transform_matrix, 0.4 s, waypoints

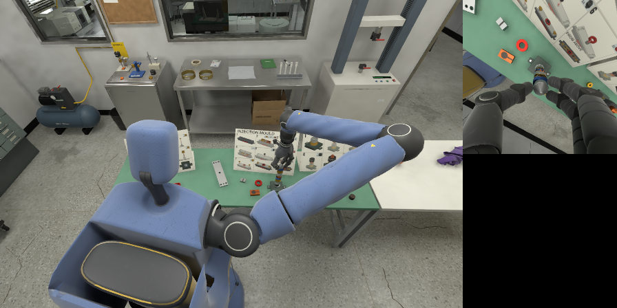R 632 -354 1018, 1 -1 -100, 73 -69 1, 25, tips 0 -24 176, 15 24 178, -15 23 178. Base. Camera -201 -302 2012, 64 19 -74, 25 -97 -3
matrix: 0.688 0.725 0.015 0.632 0.725 -0.688 -0.006 -0.354 0.006 0.015 -1.000 1.018; gripper: 0.025; thumb: 0.000 -0.024 0.176; index: 0.015 0.024 0.178; middle: -0.015 0.023 0.178
base: 0.000 0.000 0.000

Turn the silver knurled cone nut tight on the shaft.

matrix: 0.690 0.724 0.015 0.632 0.724 -0.690 -0.004 -0.354 0.007 0.014 -1.000 1.017; gripper: 0.017; thumb: 0.000 -0.021 0.177; index: 0.015 0.020 0.179; middle: -0.015 0.018 0.178
